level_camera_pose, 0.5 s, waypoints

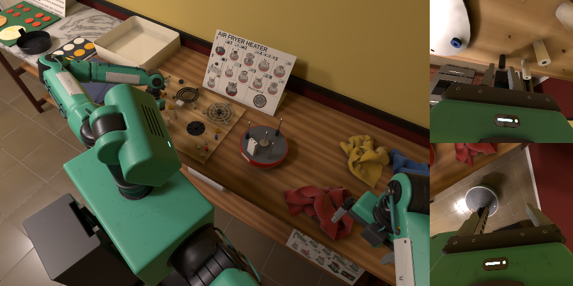R 324 601 179, 0 100 0, 67 0 -74, 110. L -292 982 830, -21 91 -37, 87 0 -50, 32. Base. Camera 1887, 1 81 58, 100 -1 0
R581650295500600500567500426110 L427745457479591463587500450032 B500500500

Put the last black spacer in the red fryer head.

L427749457479591463587499450032
